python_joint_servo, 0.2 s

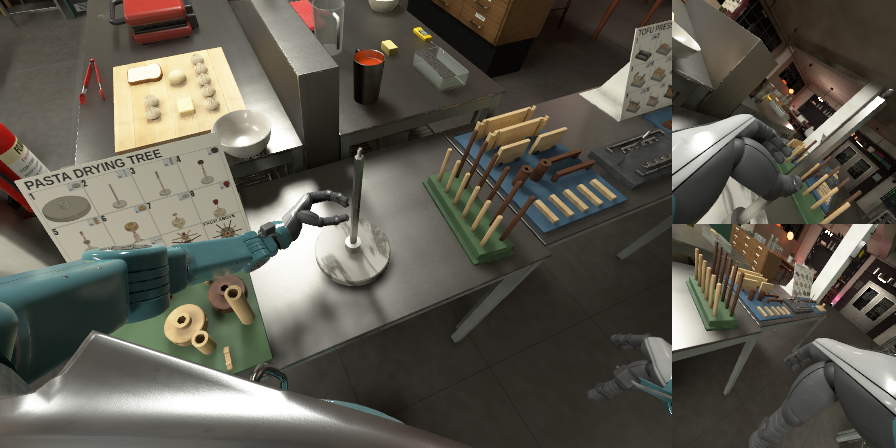R joints 19 80 -68 123 3 -52 114, 329 -378 194, 9 15 -98, 87 -49 0, 96, tips 15 -12 123, 21 106 124, 4 106 125. L joints 35 21 -75 36 37 47 108, 535 128 190, 27 -96 -1, -96 -27 1, 30, tips 14 -24 125, 21 -69 125, 4 -69 126. Torso joints 521. Base. Camera 89 19 768, 56 16 -81, 27 -96 0
right.servo_j([0.328, 1.397, -1.178, 2.142, 0.049, -0.915, 1.983])
right.gripper.move(0.096)
right.move_thumb(0.015, -0.012, 0.123)
right.move_index(0.021, 0.106, 0.124)
right.move_middle(0.004, 0.106, 0.125)
left.servo_j([0.619, 0.372, -1.317, 0.621, 0.644, 0.827, 1.881])
left.gripper.move(0.030)
left.move_thumb(0.014, -0.024, 0.125)
left.move_index(0.021, -0.069, 0.125)
left.move_middle(0.004, -0.069, 0.126)
torso.move(0.521)
base.move(0.000, 0.000, 0.000)

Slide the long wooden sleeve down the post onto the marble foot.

right.servo_j([0.327, 1.397, -1.178, 2.144, 0.049, -0.916, 1.983])
left.servo_j([0.582, 0.499, -1.301, 0.748, 0.642, 0.818, 1.864])
left.gripper.move(0.052)
left.move_thumb(0.015, -0.013, 0.124)
left.move_index(0.021, -0.081, 0.125)
left.move_middle(0.004, -0.080, 0.126)
